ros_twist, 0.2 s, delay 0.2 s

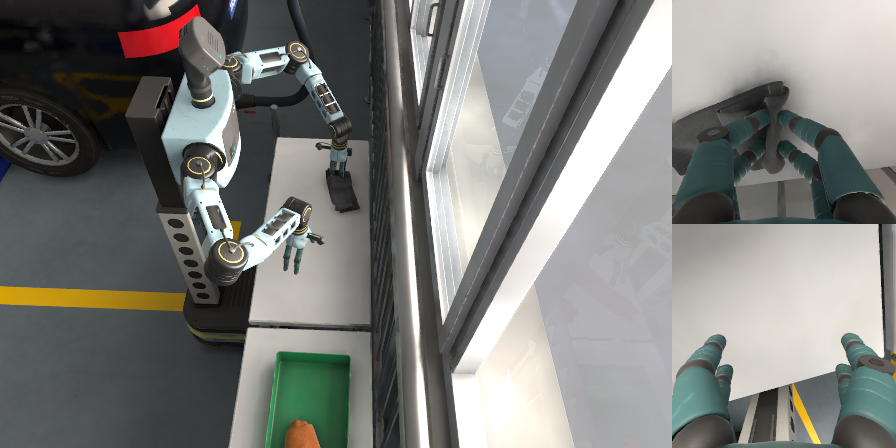R 336 -237 123, -1 0 -100, -35 -94 0, 112, tips 18 -66 131, 19 66 131, -19 66 131, -19 -66 131. L 451 226 45, 0 2 -100, 17 99 2, 4, tips 18 1 131, 19 -20 131, -19 -27 131, -19 0 130. Base. Camera 459 -1157 1462, -1 62 -79, 100 3 2

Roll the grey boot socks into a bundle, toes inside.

right_twist: {linear: {x: 0.000, y: 0.000, z: 0.000}, angular: {x: 0.00, y: 0.00, z: 0.00}}
right_gripper: {position: 0.112}
right_thumb: {thumb_x: 0.000, thumb_y: 0.000, thumb_z: 0.000}
right_index: {index_x: 0.000, index_y: 0.000, index_z: 0.000}
right_middle: {middle_x: 0.000, middle_y: 0.000, middle_z: 0.000}
right_ring: {ring_x: 0.000, ring_y: 0.000, ring_z: 0.000}
left_twist: {linear: {x: 0.018, y: -0.124, z: 0.024}, angular: {x: 0.54, y: 0.03, z: 0.85}}
left_gripper: {position: 0.000}
left_thumb: {thumb_x: 0.000, thumb_y: 0.000, thumb_z: 0.000}
left_index: {index_x: 0.000, index_y: 0.000, index_z: 0.000}
left_middle: {middle_x: 0.000, middle_y: 0.000, middle_z: 0.000}
left_ring: {ring_x: 0.000, ring_y: 0.000, ring_z: 0.000}
cmd_vel: {linear: {x: 0.000, y: 0.000}, angular: {z: 0.00}}
